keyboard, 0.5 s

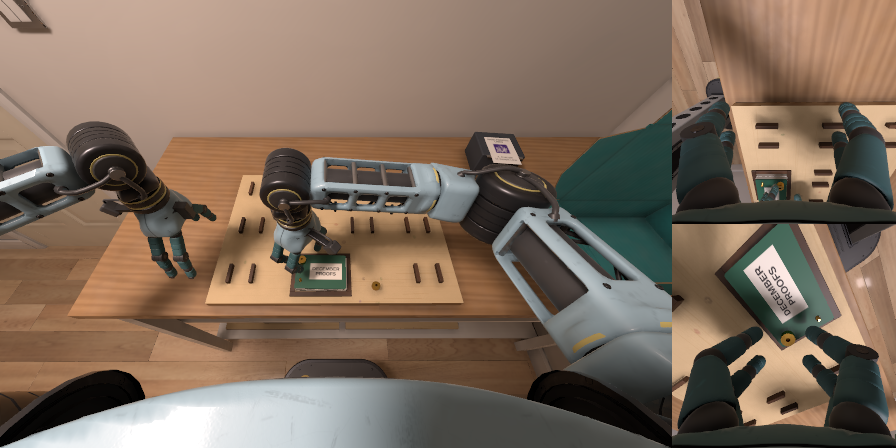R -72 464 237, -2 100 1, -57 0 -82, 44, tips 18 -30 131, 19 30 131, -19 30 131, -19 -30 131. L -291 429 243, 0 100 0, 1 0 100, 112, tips 19 65 131, 19 -65 131, -19 -66 131, -19 65 131. Base. Head 0 56. Camera 539, 0 83 56, 100 0 0

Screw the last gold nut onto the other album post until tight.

R> d34 r1 s27 q53 j3
